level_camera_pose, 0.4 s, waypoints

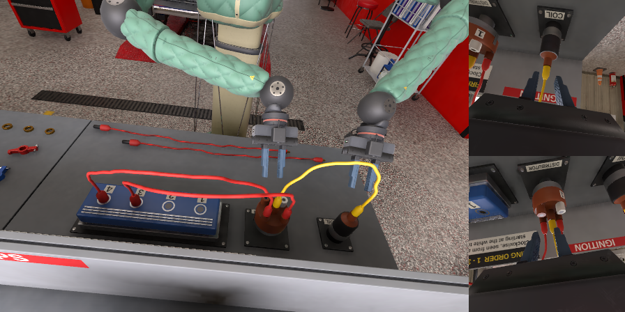R 144 449 382, 2 69 -73, 100 2 5, 29. L 379 456 365, -14 68 -72, 98 -2 -21, 31. Base. Camera 642, 7 72 69, 100 -10 0
R536612345502569427600502505029 L595614341486568428598498479031 B500500500

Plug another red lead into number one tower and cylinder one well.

R510612362497585448592523532029 L596613358493585449588481456031
